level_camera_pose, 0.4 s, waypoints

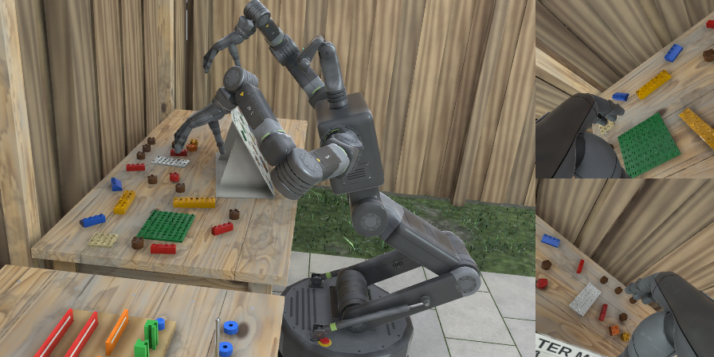R -130 371 1848, 0 100 0, -100 0 5, 96, tips 15 -12 123, 21 106 124, 4 106 125, -13 107 122, -28 104 102. L -153 499 1398, 1 100 0, 100 -1 -6, 96, tips 15 12 123, 21 -106 124, 4 -106 125, -13 -107 122, -28 -104 102. Base. Camera 724, 2 38 92, 100 -6 0
R468593712500600500400500505096t500500500i500500500m500500500r500500500l500500500 L462625600501600500600499494096t500500500i500500500m500500500r500500500l500500500 B500500500

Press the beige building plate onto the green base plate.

L462624600500600500600500494096 B543511468
